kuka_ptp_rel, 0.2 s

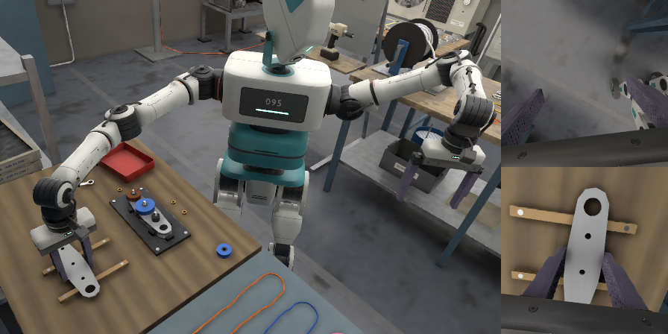R joints 83 35 -77 33 -101 90 -54, 612 -440 23, 0 0 -100, 77 -64 0, 56. L joints -11 125 18 96 124 -90 15, 398 429 242, 0 0 -100, 0 -100 0, 128. Torso joints 367. Base. Camera 1155 -7 845, -79 -3 -61, -11 99 9

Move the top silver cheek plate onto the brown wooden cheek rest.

R: PTP_REL {A1 0.01, A2 0.06, A3 -0.01, A4 0.13, A5 0.01, A6 0.02, A7 0.07}
R: GRIP(68.0)
